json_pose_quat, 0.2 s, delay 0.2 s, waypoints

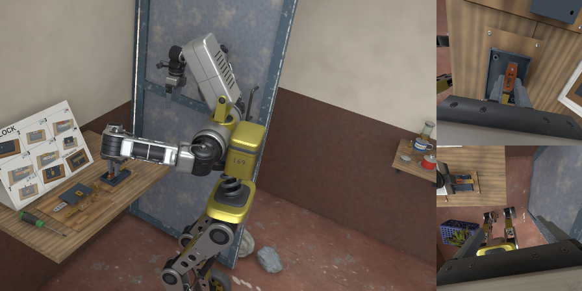R 304 -181 1152, 0 0 -100, 0 -100 0, 110. L 463 49 862, 0 0 -100, 98 -21 0, 21. Base. Camera -237 1425 2005, 16 -83 -53, -95 -27 14
{"right": {"position": [0.304, -0.181, 1.152], "rotation": [0.000, -1.000, 0.001, 0.000], "gripper": 0.110}, "left": {"position": [0.463, 0.049, 0.862], "rotation": [0.001, 0.777, 0.629, 0.001], "gripper": 0.021}, "base": [0.000, 0.000, 0.000]}

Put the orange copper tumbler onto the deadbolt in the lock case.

{"left": {"position": [0.463, 0.049, 0.856], "rotation": [0.000, 0.775, 0.631, -0.002], "gripper": 0.000}, "base": [-0.001, 0.000, 0.001]}
